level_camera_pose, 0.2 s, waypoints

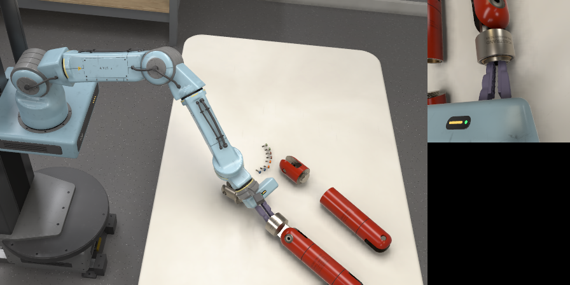R 234 1284 888, 63 59 -50, -72 21 -66, 6. Base. Camera 1317, 5 74 67, 100 -6 0
R559821472563559450428521434006 B500500500

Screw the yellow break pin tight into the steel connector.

R559821472545560433428480434008
